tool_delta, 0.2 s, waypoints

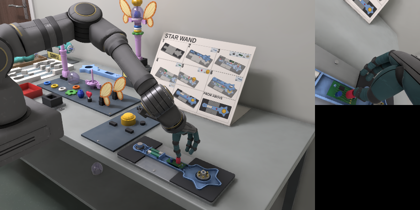R 77 479 709, -1 100 -1, 81 1 59, 24, tips 13 21 104, 21 58 106, 5 58 106. Base. Camera 527, 0 43 90, 100 0 0

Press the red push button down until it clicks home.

R500500503499500500501t498498501i500501500m500501500 B500500500
